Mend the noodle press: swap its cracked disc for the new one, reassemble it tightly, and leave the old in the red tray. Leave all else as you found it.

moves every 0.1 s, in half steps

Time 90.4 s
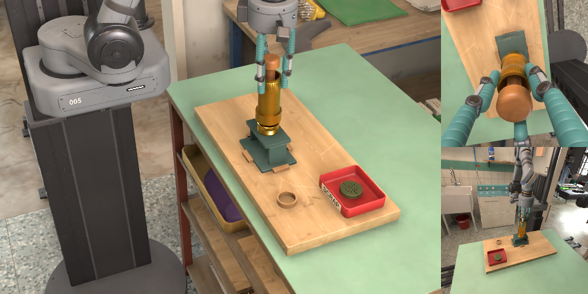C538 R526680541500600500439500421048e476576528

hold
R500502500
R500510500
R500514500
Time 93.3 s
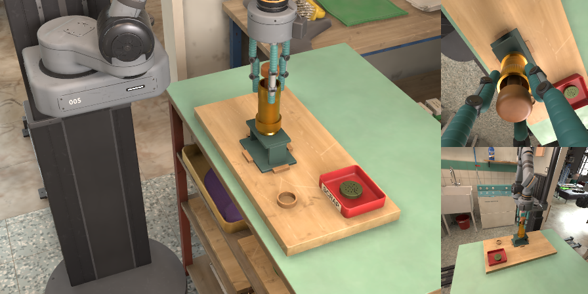C538 R526685541501600500588500548048e479575532

R500500500499612502500
R500500500499612502500
R500500500499612502500
R500500500499614502500e505496518
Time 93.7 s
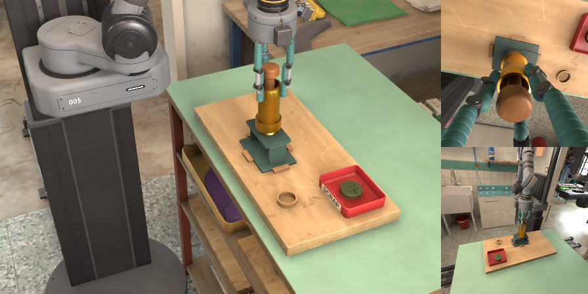C538 R526685541500600500594500467048e480575534

R502500501499614502500
R502500501499604502500
R500500500499566502500
hold
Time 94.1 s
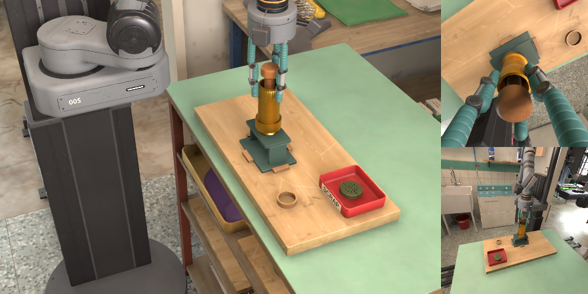C538 R526685541501600500559500419048e480574537

hold
R502500501499500502500
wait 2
R500496500500500500500
hold
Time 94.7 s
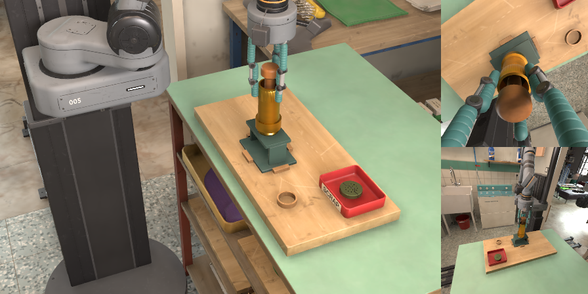C538 R526685541501600500558500419048e480574537

hold
hold
R500500500500500500510
hold
hold
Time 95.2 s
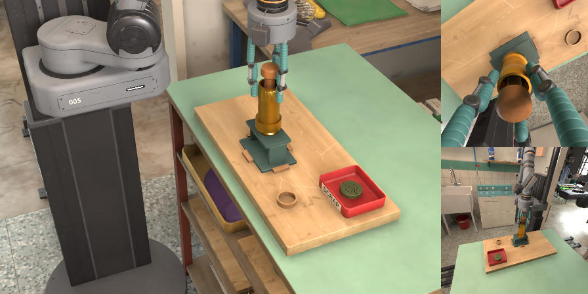C538 R526685541501600500558500419055e480574537

hold
R500500500500496500500
R500502500499462502500
R500504500499418502500
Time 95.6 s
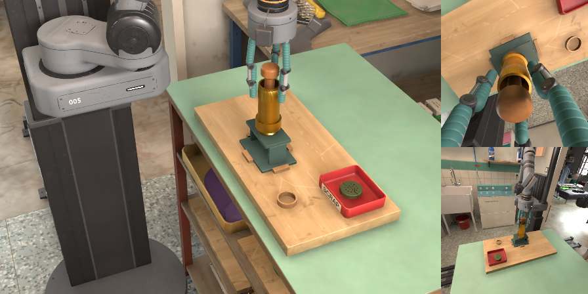C538 R526685541500600500573500431058e480574537

R500502500500394500500
R498500499503388499500
R500500500502388501500
R500500500500388500500
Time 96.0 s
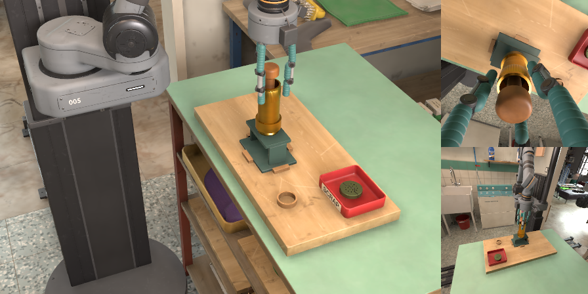C538 R526686541500600500600500507058e481575535

R500500500501388498500
R500500500503388499500
R498500499502388501500
R500500500502386501500
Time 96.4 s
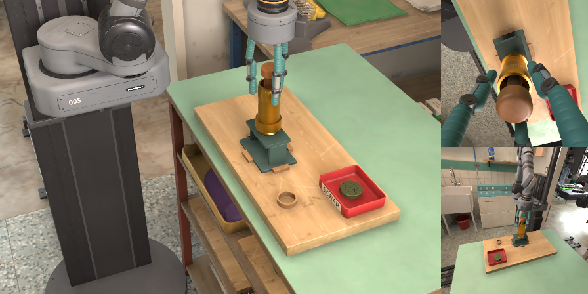C538 R526686541500600500562500578058e480575533

R500500500500386500500
R500500500500388500500
R500500500502388501500
R500500500502388501500
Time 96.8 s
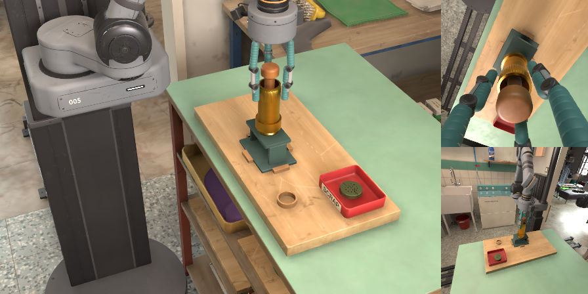C538 R526686541500600500483500599058e480576532

R500500500502388501500
R500500500503388499500
R500500500501388498500
R500500500500386500500
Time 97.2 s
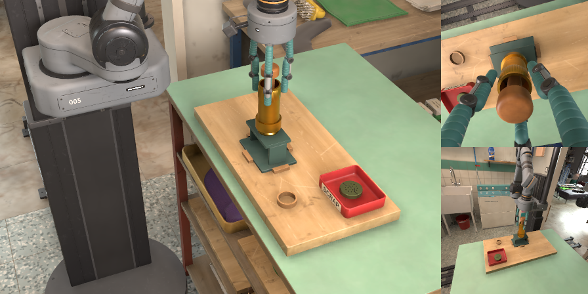C538 R526686541500600500416500554058e479577530

R500500500500388500500
R500500500502388501500
R500500500502388501500
R500500500500388500500
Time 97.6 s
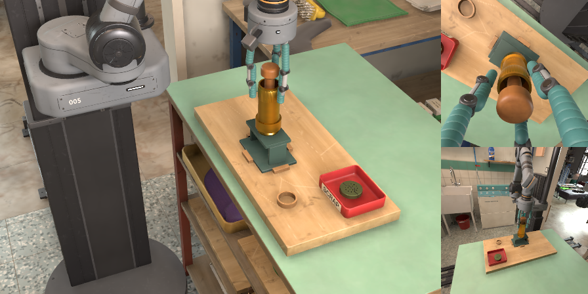C538 R526686541500600500404500473058e479577529

R500500500501388498500
R500500500500392500500
R500500500500426500500
R500500500500468500500
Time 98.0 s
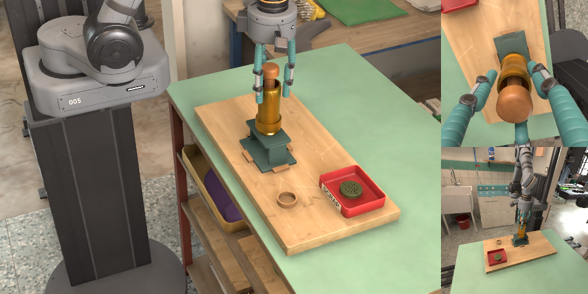C538 R526686541500600500439500421058e479578529

hold
hold
R500500500500502500460
R500500500500500500460
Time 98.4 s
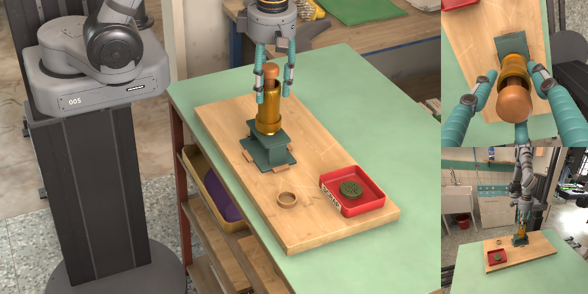C538 R526686541500600500439500421054e479578529

R500500500500500500460
R500500500500500500460
R500500500500500500490
R500500500500500500490
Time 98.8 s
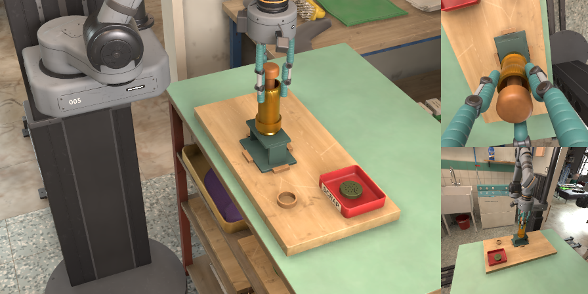C538 R526686541500600500439500420048e479578529

R500500500500504500490
R500502500500538500500
R500502500500582500500
R500502500500606500500
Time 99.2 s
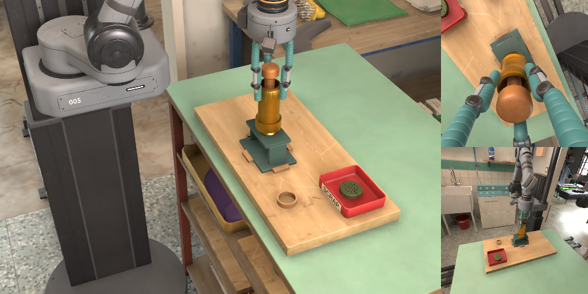C538 R526686541500600500413500450048e479578529

R500502500500612500500
R500502500500612500500
R500502500499612502500
R500502500499612502500
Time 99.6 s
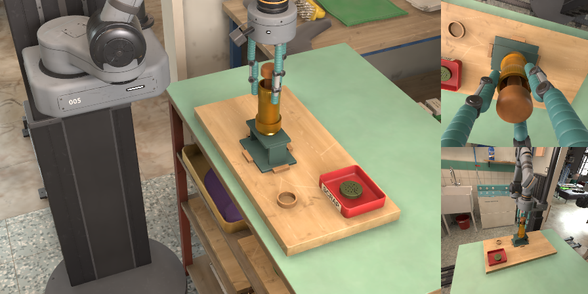C538 R526686541500600500405500530048e479577530

R500502500499614502500
R500502500499614502500
R500502500499612502500
R500502500499612502500
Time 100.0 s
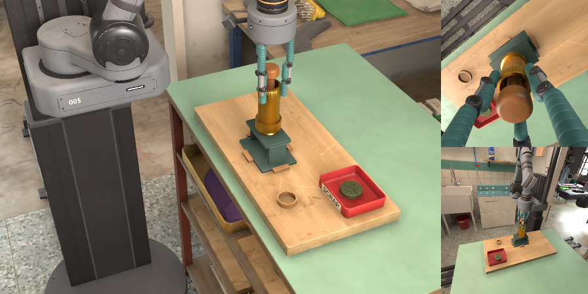C538 R526686541501600501459500591048e479577530

R500502500499612502500
R500502500499612502500
R500502500499614502500
R500502500499614502500
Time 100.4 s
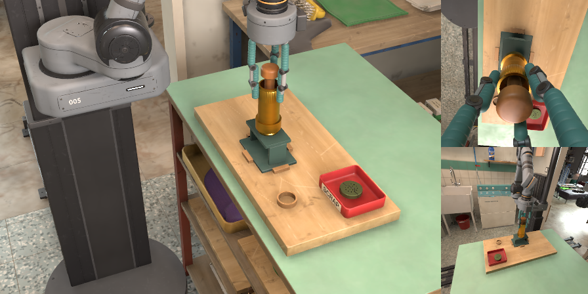C538 R526686541501600500540499592048e480576531

R500502500499612502500
R500502500499612502500
R500502500501612503500
R500502500501612503500
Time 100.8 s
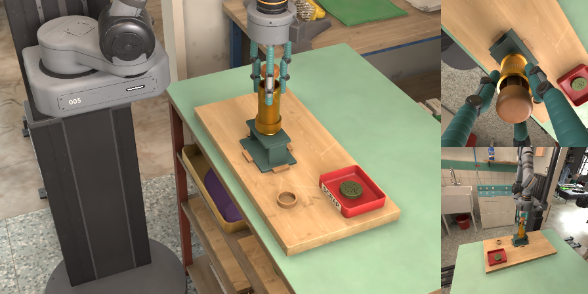C538 R526686541501600500595499532048e480575533

R500502500501612503500
R500502500499612502500
R500502500499614502500
R500502500499614502500
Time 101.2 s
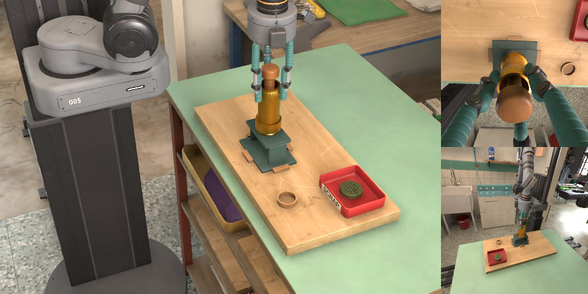C538 R526686541501600500587499451048e480575535

R500502500499610502500
R500502500499574502500
R500500500499530502500
hold
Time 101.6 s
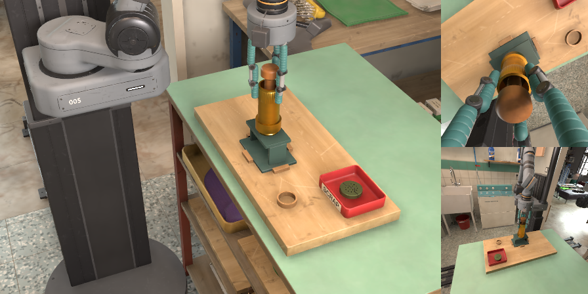C538 R526686541501600500558500419048e480574536

hold
R500500500499500502510
R500500500499500502509
hold
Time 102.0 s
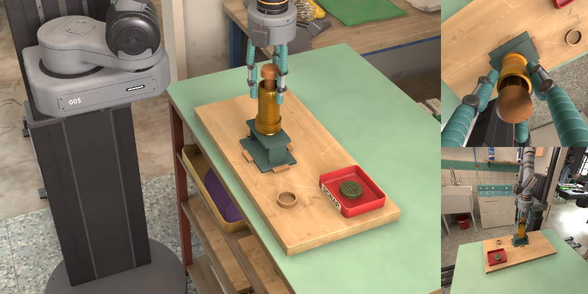C538 R526686541500600500558500419057e481574536

hold
R500502500500496500500
R500500500502462501500
R500500500502418501500
